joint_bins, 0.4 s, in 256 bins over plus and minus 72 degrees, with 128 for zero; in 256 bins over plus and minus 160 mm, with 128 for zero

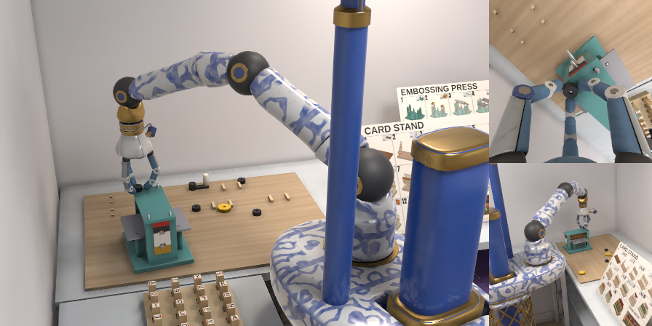R joints -21 56 21 58 -19 69 -148, 582 311 163, 0 0 -100, -99 -15 0, 29, tips 0 -23 146, 19 11 146, -20 11 147. Torso joints 578. Base. Camera -883 789 935, 80 -43 -43, -48 -88 -1

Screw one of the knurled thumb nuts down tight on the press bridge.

144 136 164 129 96 135 91 52 128 128 128 128 128 128 128 128 128 128 128 128 128
